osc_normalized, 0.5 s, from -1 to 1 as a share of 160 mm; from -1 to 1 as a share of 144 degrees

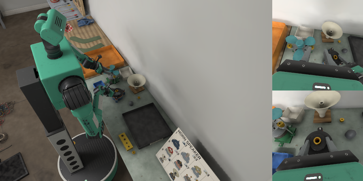R 425 149 872, 75 19 -64, 26 -97 1, 58. L 423 288 996, 74 -13 -66, -12 -99 6, 44. Base. Camera 32 -954 2183, 31 59 -75, 88 -47 0

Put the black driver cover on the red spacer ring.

[-0.004, -0.003, -0.007, 0.001, 0.000, 0.001, -0.32, -0.002, -0.002, 0.000, 0.000, 0.000, 0.000, 0.20, 0.000, 0.000, 0.000]
